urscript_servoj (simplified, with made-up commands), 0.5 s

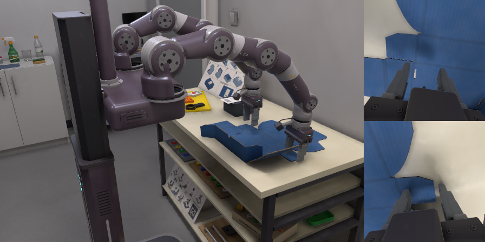R joints 4 82 13 46 8 41 -9, 571 -201 19, -1 9 -100, -2 -100 -9, 55. L joints -15 65 33 39 0 44 12, 552 59 67, 0 1 -100, -6 -100 -1, 55. Torso joints 790. Base. Camera -245 -1011 635, 37 84 -39, 91 -41 -4
right: servoj([0.0629, 1.4232, 0.2282, 0.7958, 0.1389, 0.7169, -0.1528])
right: rq_move(106)
left: servoj([-0.2597, 1.1322, 0.5769, 0.6744, -0.0076, 0.7602, 0.2073])
left: rq_move(106)
set_torso([0.790])
set_base([0.000, 0.000, 0.0000])

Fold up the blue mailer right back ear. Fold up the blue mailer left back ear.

right: servoj([0.0366, 1.4481, 0.2231, 0.7768, 0.1409, 0.7080, -0.1274])
left: servoj([-0.2494, 1.5221, 0.3271, 0.4437, -0.0141, 0.8424, 0.2353])
set_torso([0.787])
set_base([0.000, 0.000, -0.0002])
